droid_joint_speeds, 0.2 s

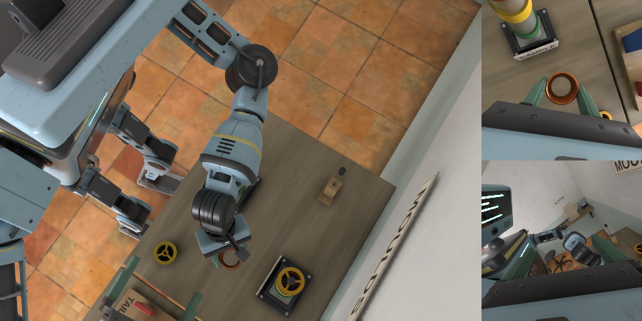R joints 43 56 9 110 -41 78 -19, 392 -283 442, 8 99 -7, 90 -10 -44, 110. L joints 87 -5 -90 82 -126 73 45, 446 -166 86, 26 -26 -93, -70 -71 1, 56. Torso joints 472. Camera 539 -296 1268, -13 29 -95, 92 39 -1

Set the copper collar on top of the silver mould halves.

[0.00, 0.00, 0.00, 0.00, 0.00, 0.00, 0.00, 0.00, 0.23, 0.35, 0.20, 0.72, 0.15, 0.43, 0.32, 0.58, 0.000]
